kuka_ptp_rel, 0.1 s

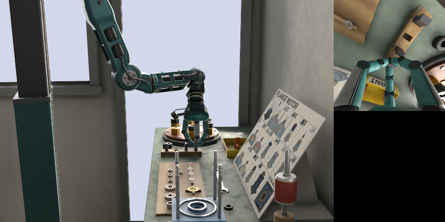R joints -7 13 79 -38 -105 -74, 433 -21 50, 0 0 -100, 25 97 0, 9, tips 0 -11 151, 12 7 152, -12 7 152. Torso joints 777. Camera -9 -1375 505, 23 95 -23, 97 -24 -2

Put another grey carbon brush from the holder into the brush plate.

PTP_REL {A1 0.00, A2 -0.08, A3 1.17, A4 -0.19, A5 -0.85, A6 -0.70}
GRIP(0.0)
SET_thumb({thumb_x 0.0, thumb_y 5.5, thumb_z -3.4})
SET_index({index_x -7.3, index_y -4.2, index_z -5.0})
SET_middle({middle_x 7.3, middle_y -4.2, middle_z -5.0})
